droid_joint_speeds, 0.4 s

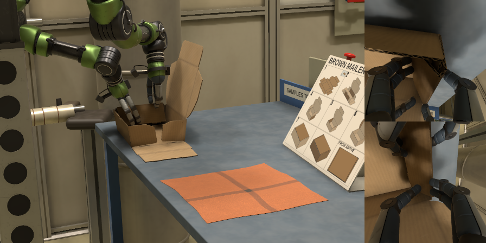R joints -53 22 63 -12 -104 -34, 392 186 90, 2 30 -95, 7 95 30, 15, tips 0 -17 145, 12 16 146, -12 16 146. L joints -25 -30 104 -41 -74 -50, 312 198 36, 35 -11 -93, 8 99 -9, 41, tips 0 26 145, 12 -34 146, -12 -30 146. Torso joints 784. Base. Camera -243 -1759 536, 34 91 -25, 93 -36 -4

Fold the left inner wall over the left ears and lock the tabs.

[0.01, 0.00, -0.04, 0.00, 0.03, 0.00, 0.88, 0.000, 0.000, 0.000, 0.000, 0.000, 0.000, 0.000, 0.000, 0.000, 0.00, 0.00, 0.00, 0.00, 0.00, 0.00, 0.79, 0.000, 0.000, 0.000, 0.000, 0.000, 0.000, 0.000, 0.000, 0.000, -0.001, 0.000, 0.000, 0.000]
